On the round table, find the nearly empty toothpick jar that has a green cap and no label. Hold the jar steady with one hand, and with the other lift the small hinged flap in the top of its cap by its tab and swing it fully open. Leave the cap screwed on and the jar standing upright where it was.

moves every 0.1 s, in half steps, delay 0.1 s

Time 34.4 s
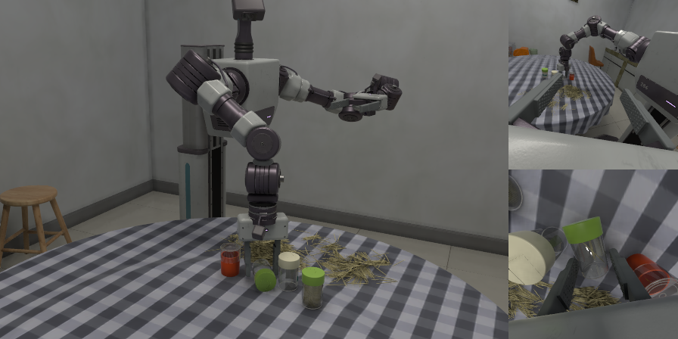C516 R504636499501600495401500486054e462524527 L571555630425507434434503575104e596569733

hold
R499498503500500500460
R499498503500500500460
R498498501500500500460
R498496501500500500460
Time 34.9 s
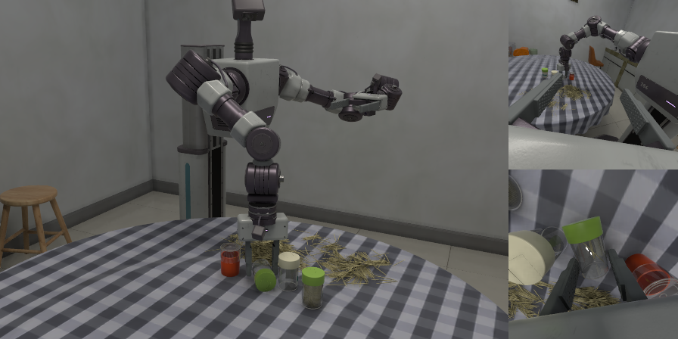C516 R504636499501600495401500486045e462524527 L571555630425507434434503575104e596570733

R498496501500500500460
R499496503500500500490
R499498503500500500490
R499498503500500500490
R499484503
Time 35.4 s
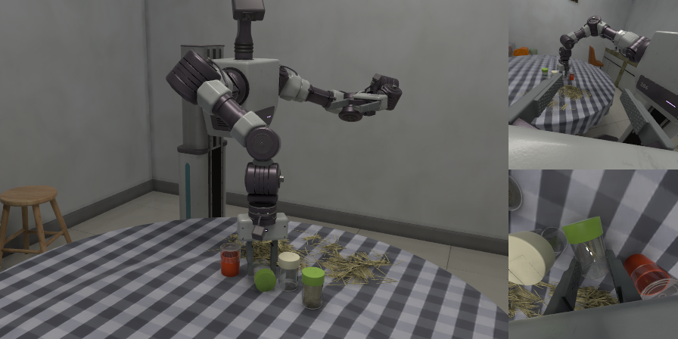C516 R504636499501600495401500486042e462524527 L571555630425507434434503575104e596570733

R499460503
R499430503
R499404503
R499402503
R498420501
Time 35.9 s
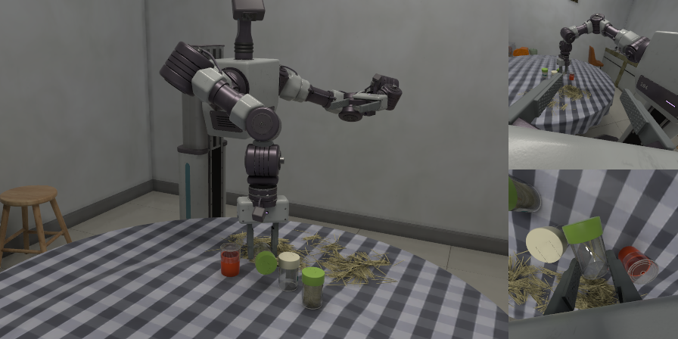C516 R504623499501600495401501486042e458520528 L571555629425507434434503575104e596570733

R497450502
R497474502e501494502
R499486503
hold
R499496503
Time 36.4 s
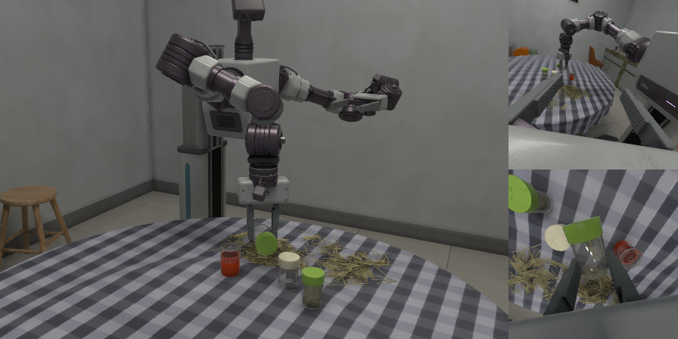C516 R504614499501600495401500486042e456515530 L571555629425507434434503575104e596570733

hold
hold
R486498513500506500500
R472498523500516500500
R455496538498528501500
R444494547498536501500e442510511
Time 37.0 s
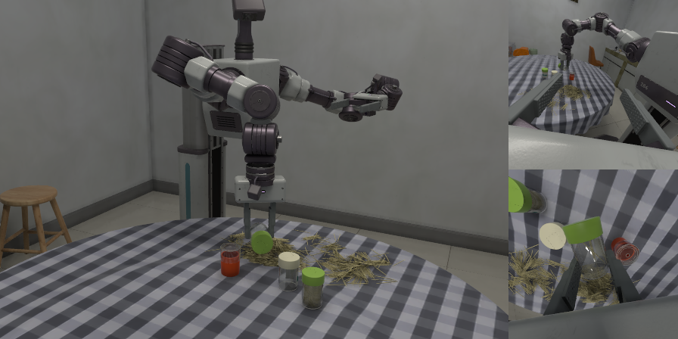C516 R501614502501600495400500492042e453516530 L571555629425507434434503575104e596570733

R439494554500540500500e446492518
R434494557500542500500e447478524
R434496557500542500500e446476527
R432496558500542500500
R432498558501542502500
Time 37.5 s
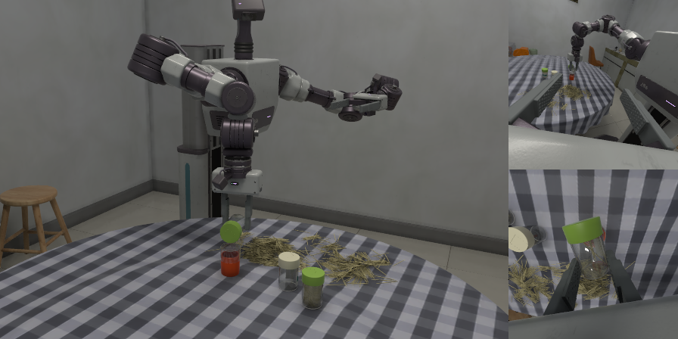C516 R487614514499600494403501525042e438515535 L571555630425507434434503575104e596569733

R433500555501540502500
R441522550501536502500
R451548543500530500500
R469574527500520500500
R485586514
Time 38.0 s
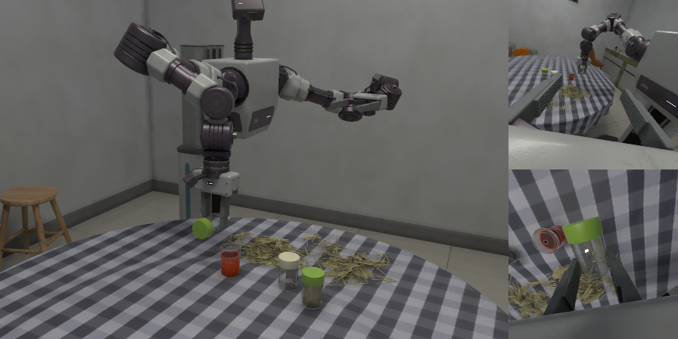C516 R474619525497600495414500552042e430510541 L571555630425507434434503575104e596569732

R496580505
R498564504500500500500
R499540503
R499526503
hold
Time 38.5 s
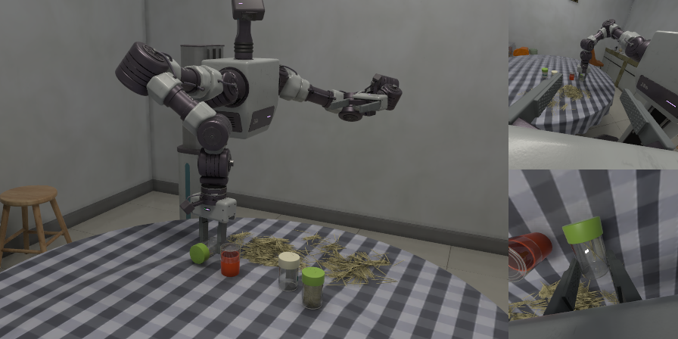C516 R473635526497600496416500554042e431521536 L571555629425508434434503575104e596569733

R498504501500500500515
hold
R499498503
hold
hold
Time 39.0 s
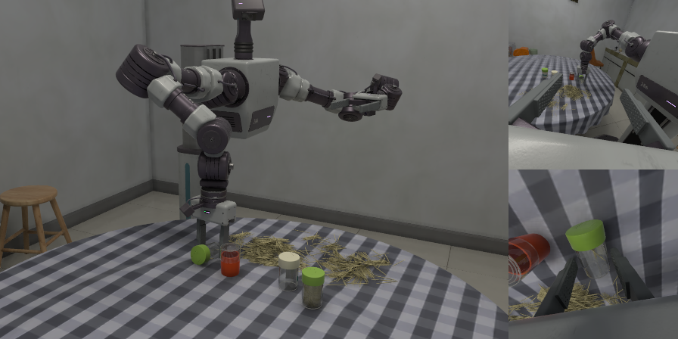C516 R473636526497600496416500554057e431522536 L571555630425507434434503575104e596569733

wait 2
R499498503505500497500
R499498503511500491500
R499498503521500485500
R500498504527500482500
R502496503530500480500
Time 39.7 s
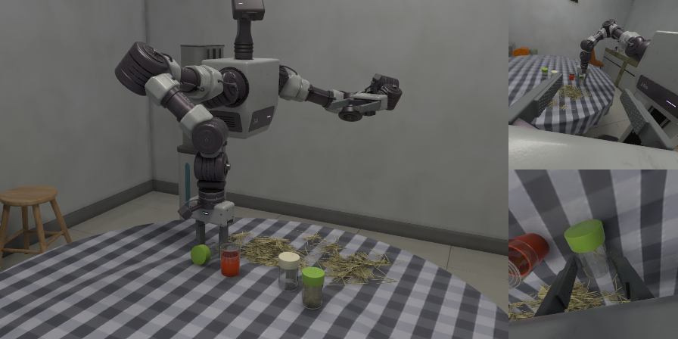C516 R473636526501600503416500554057e431520537 L571555630425507434434503575104e596569733

R502496503532500479500
R500496504532500479500
R501496506532500479500
R501496506532500479500
R500496504532500479500
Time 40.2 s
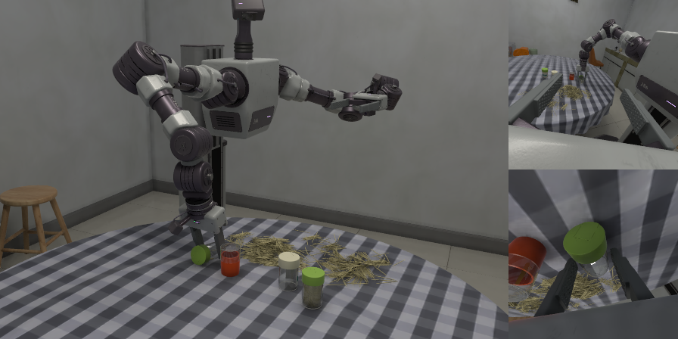C516 R473636527517595528416500554057e429521537 L571555629425507434434503575104e596569733

R499496503532500479500
R500496504532500479500
R500496504530500480500
R499496505529500483500
R499496503522500487500
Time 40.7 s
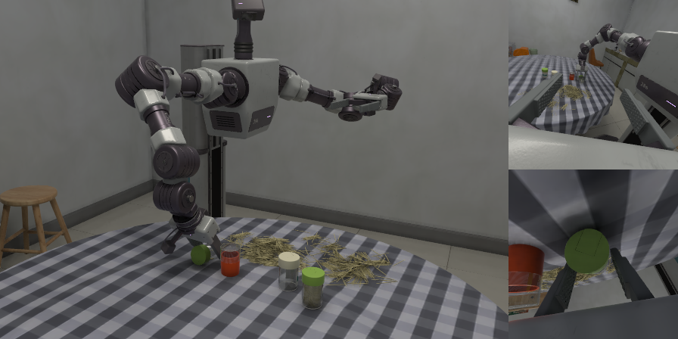C516 R473635527532580550416500554057e432530534 L571555629425507434434503575104e596569733

R499496503516500491500
R499496503508500493500
hold
hold
hold
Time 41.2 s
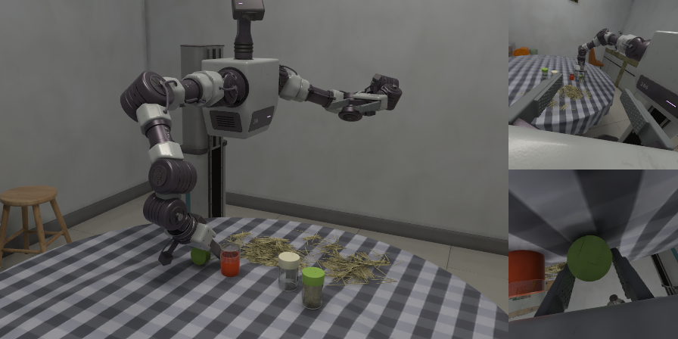C516 R473635527538571559416500554057e434537532 L571555629425507434434503575104e596569733

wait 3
R499498505
hold
R500498504
R500498504
hold
hold
R499500503495500503500
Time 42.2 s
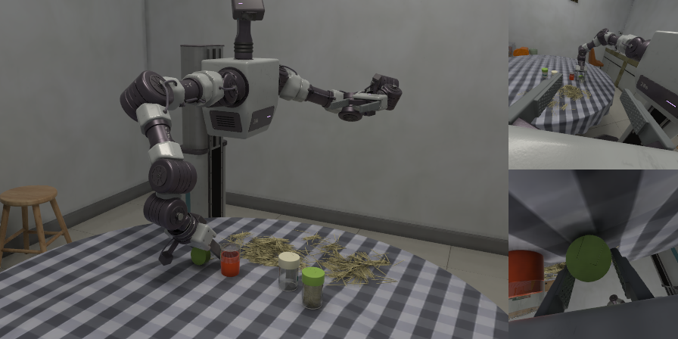C516 R473635527538571559416500554057e434537533 L571555630425507434434503575104e596569733

R500504504490500506500
R501506506484502509500
R500506507483502510500
R500504504484502509500
R500504504488500507500
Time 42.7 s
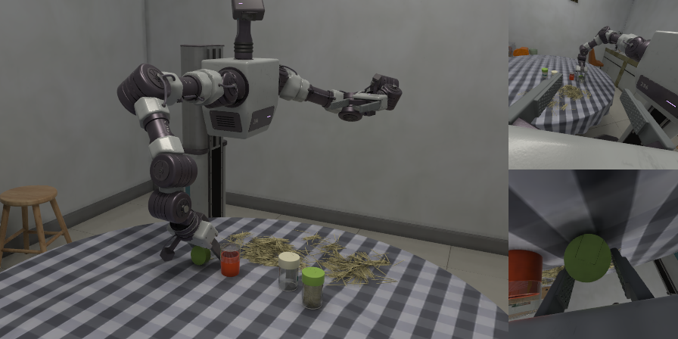C516 R474636527535577553416500554057e432532534 L571555630425507434434503575104e596569733

R499502503493500504500
R499500503
hold
hold
R499498503500500500460
R499498503500500500460
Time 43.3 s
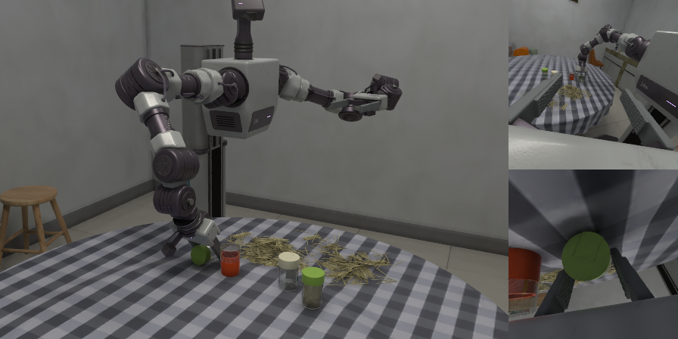C516 R474637528532581549416500554057e431530535 L571555629425507434434503575104e596569733

R499498503500500500460
R499498503500500500460
R498498501499500498460
R498498501499500498490
R498498501498500501490
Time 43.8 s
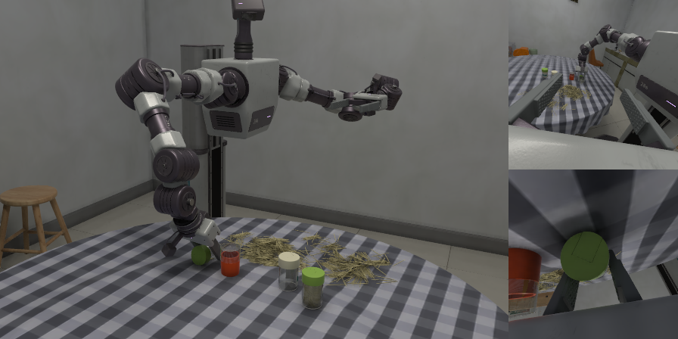C516 R474637528532581549416500554043e431530535 L571555630425507434434503575104e596569733

R499498503498500501490
R499494503
R499474503500500500500
R498448504
R499418503
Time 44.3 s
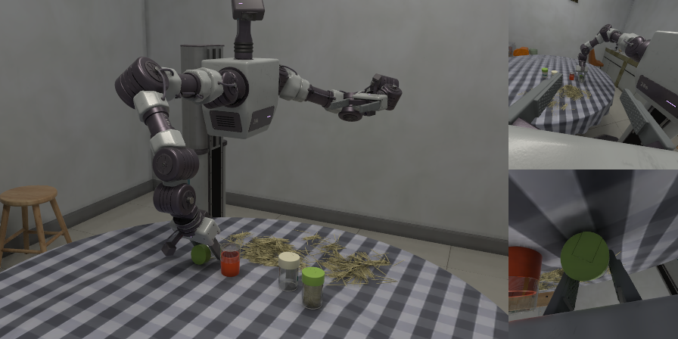C516 R474636528532581548416501554042e431529535 L571555629425507434434503575104e596569733

R500404504
R499414503
R499438503
R499466503
R499482503
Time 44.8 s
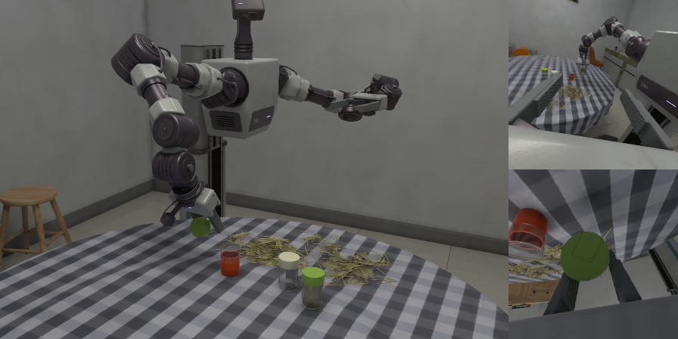C516 R474618528532582548416501554042e428516539 L571555630425507434434503575104e596569733

hold
hold
hold
R506498506497494495500
R512498509492486491500
R522496515489476485500
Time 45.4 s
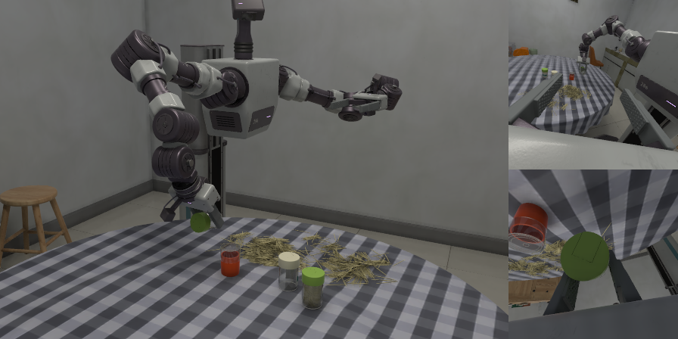C516 R474616528532581549415501553042e428514540 L571555630425507434434503575104e596569733

R529496518484472481500
R534496522483468480500
R535496521482466478500
R535496521482466478500
R534496519482466478500
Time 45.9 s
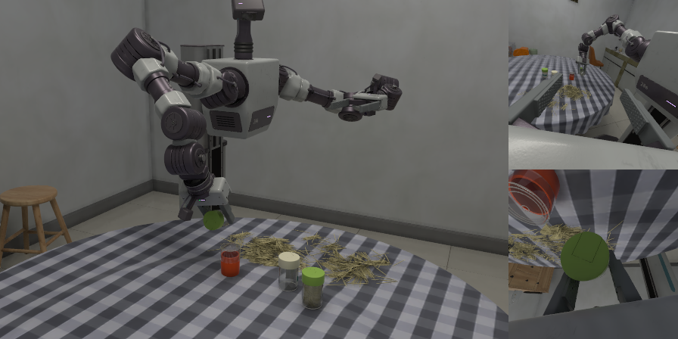C516 R481616532533582547407519532042e428513540 L571555630425507434434503575104e596569733

R533496520482466478500
R534496522483466475500
R534496522484466477500
R535496521484466477500
R535496521482466478500
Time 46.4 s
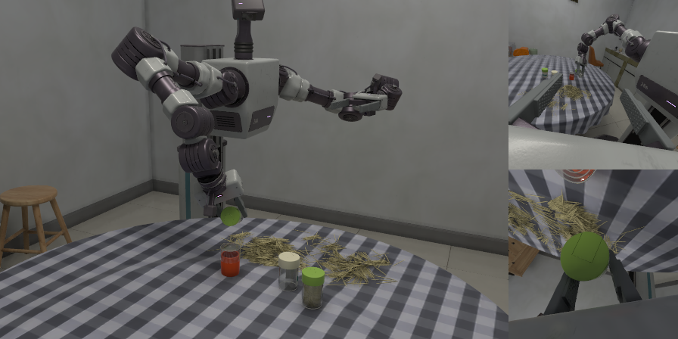C516 R489615536535582545408539502042e428513540 L571555630425507434434503575104e596569733

R534496522482468478500
R535496524481466476500
R534496522482466478500
R535496521482466478500
R535496521482466478500
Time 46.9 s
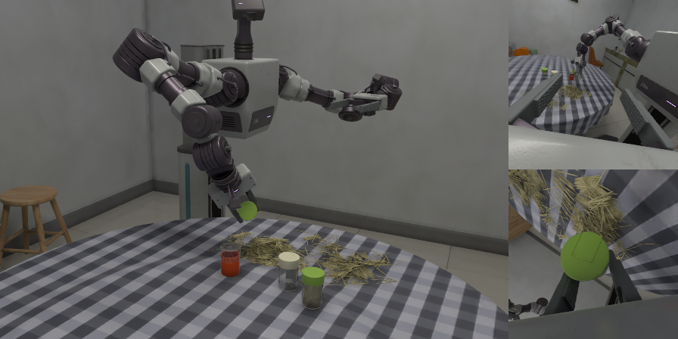C516 R497615540538582543420553471042e429513540 L571555630425507434434503575104e596569733

R535494521482466478500
R534494522482466478500
R534496522482466478500
R535496524484466477500
R535496524484466477500
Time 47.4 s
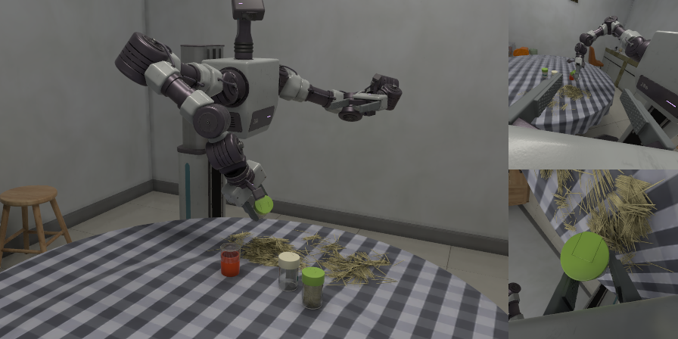C516 R506614545540581543442559443042e431516538 L571555630425507434434503575104e596569733

R535494521482466478500
R534496522482466478500
R535496524482466478500 L497500499500500500460
R535496524484466477500 L492506482502504499460
R534494522482468478500 L486512457503508498460
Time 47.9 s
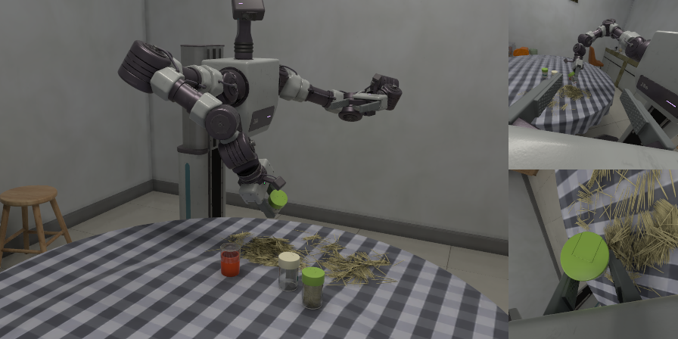C516 R514614550543579544472557423042e433520536 L571555629425507434434503575103e596569732

R534496522482466478500 L478522427507512496460
R534496522481466476500 L470532404510514494460
R534496522484466477500 L463542392513516490460
R534494522484466477500 L462548390515516486460
R534494522482466478500 L461554393516516484460
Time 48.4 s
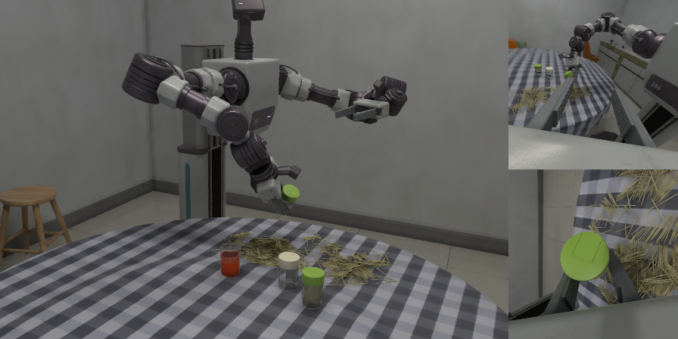C516 R523613555545577545505548412042e435527533 L566561612420514442442501581060e600565713

R534496522482466478500 L463560397518514480460
R532496523482466478500 L465568400519514473460
R533496525482466478500 L470572402519512468467
R533494525482466478500 L480574405518512464500
R533494525482466478500 L488572412517512462500
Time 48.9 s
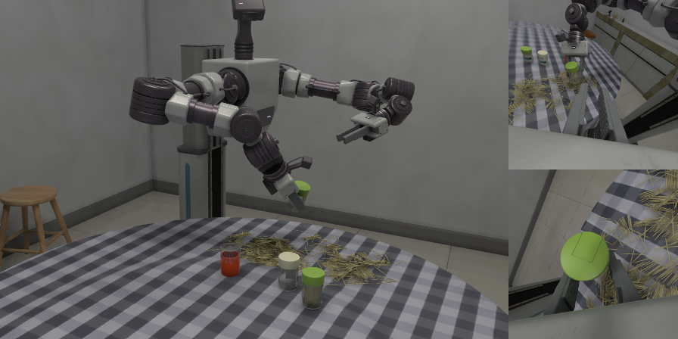C516 R531613559546575547537531413042e437540531 L558576587417535456453497588015e599551680

R532494523482466478500 L494570418515512459500
R532496523482466478500e536558495 L490566427512510461500
R530496524483468480500e539550496 L473564442506506471500
R529496522484470481500 L457560458504502484500
R524496518488476484500 L455550475
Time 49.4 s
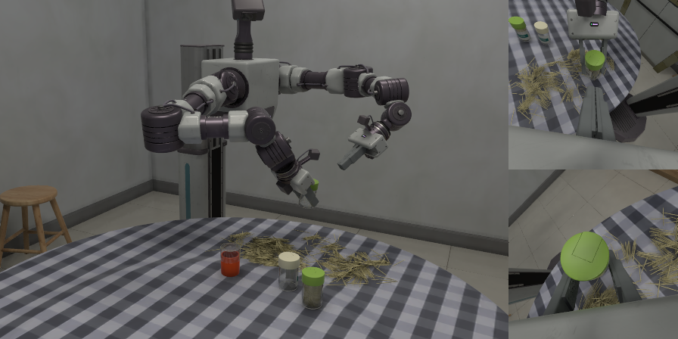C516 R539612564546574549564511424042e444555530 L555593568428562469461500592000e582536650

R518496515491482489500 L464534486
R508498509494490494500 L478518494
L487506498
R499498503499500498500
L496498505
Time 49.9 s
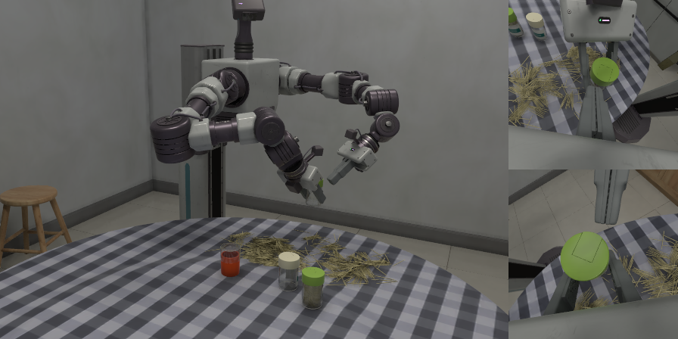C516 R543612566546573550574500433042e449560530 L548601564429564470460500592000e579541646

hold
hold
hold
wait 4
L492500507
L485500506499500498500
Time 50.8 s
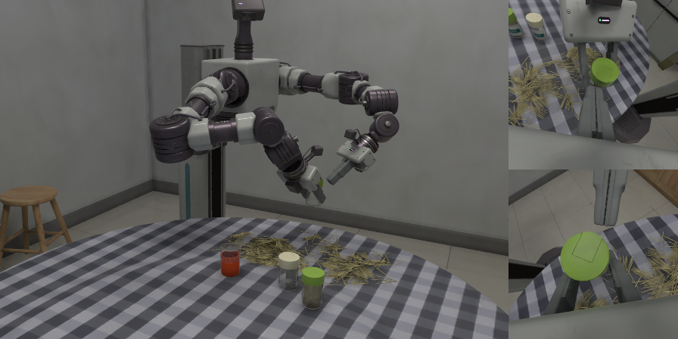C516 R543612566546573550574500432042e449560530 L548601564429564470460500592000e579541647

L480502505
L480500502
L484498500
L489494502
R499498503 L489488502
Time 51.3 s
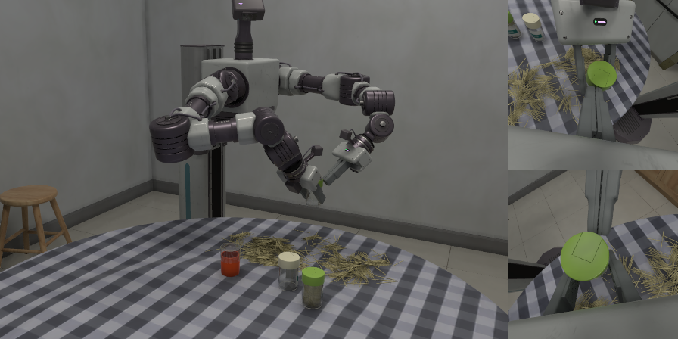C516 R543612566546573550574500432042e449560530 L545601564430565469460500592000e580542648

L489482502
L488478503
L489478502
L489478502
L495482503
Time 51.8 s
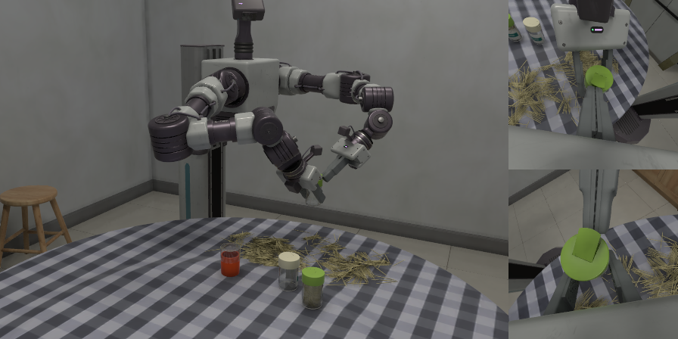C516 R543612566546573550574500432042e448560530 L543598564430565469460500592000e580541648

hold
hold
hold
L500500504503500494500
L498500504507500484500
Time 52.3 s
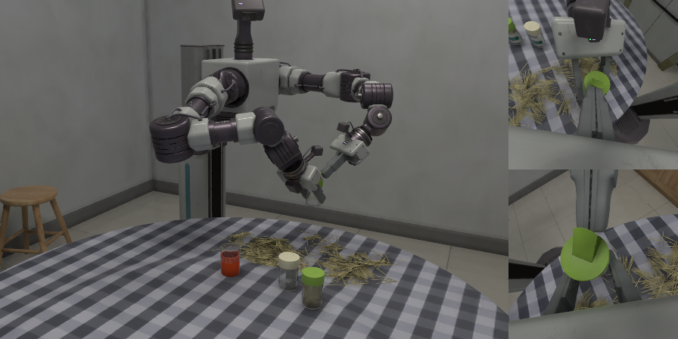C516 R543612566546573550574500432042e449560530 L543596563430564469460500592000e580540648

L492494502508500479500
L485490502508500479500
L479490500505500485500
L474494499
L474498499
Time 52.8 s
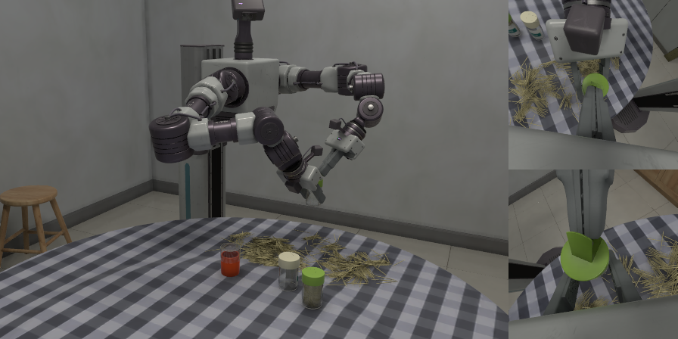C516 R543612566546573550574500432042e449560530 L541595563439575473460500592000e577534645

L474500499
L476500498
L478498499
hold
hold
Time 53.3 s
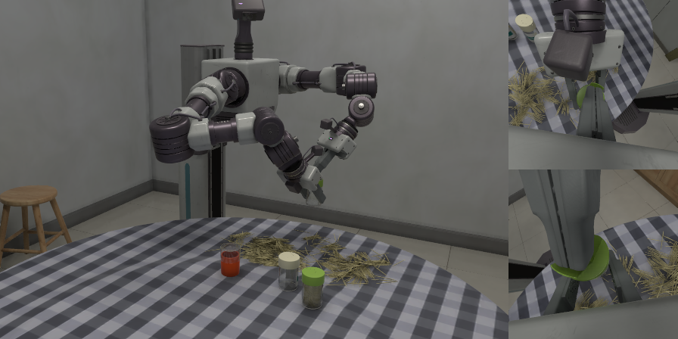C516 R543612566546573550574500432042e449560530 L536595562440575474460500592000e576534644

hold
L511486507
R498498501 L526472513500500500540
R494498494500508500500 L543452521500500500540
R492498486500518500500 L550442534500500500540
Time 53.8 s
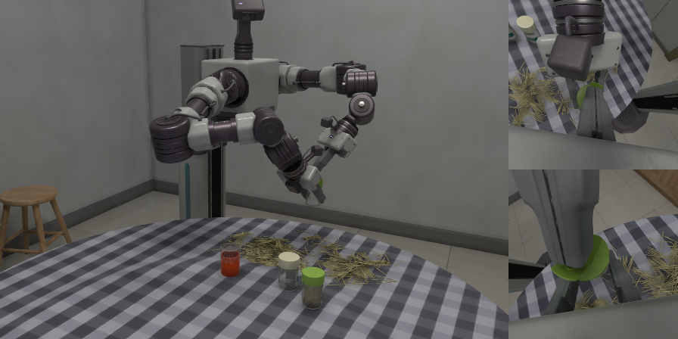C516 R543612566546573550574500432042e449560530 L537593562440575474460500592001e576533644

R487498473500528500500 L551440556500500500540
R485498462500536500500 L547446577500500500540
R483496459500540500500 L540454585500500500540
R482498457500544500500 L536462581500500500535
R481498456499544498500 L526470564
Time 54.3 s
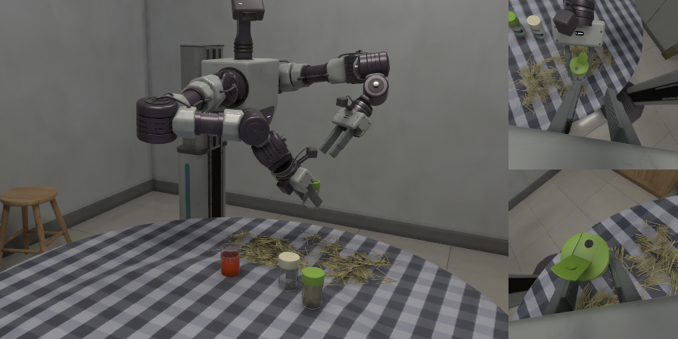C516 R540612559556573539557500418042e439547531 L549581575440575473460501592044e586525657

R480498454499544498500 L517480545
R480496454499544498500 L508488525
R479498452500544500500
R479498452500544500500
R478498455500544500500
